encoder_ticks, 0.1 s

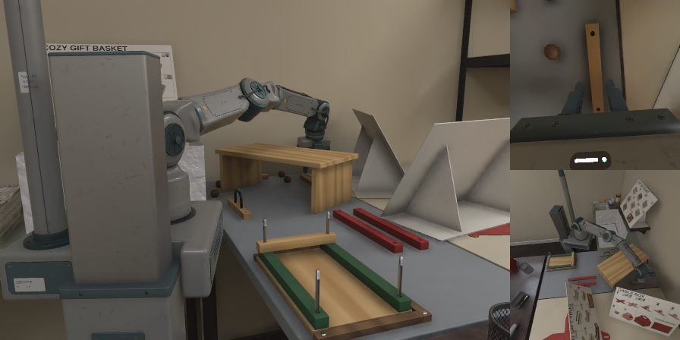R joints 27 76 -36 32 47 71 117, 692 -415 59, 22 5 -97, 24 -97 1, 35. Torso joints 606. Base. Camera -739 -210 350, 98 0 -20, 0 -100 -2
2354,2909,1635,2417,2588,2860,3379,35,606,0,0,2048

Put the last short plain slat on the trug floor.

2353,2907,1635,2422,2589,2856,3376,35,606,0,0,2048
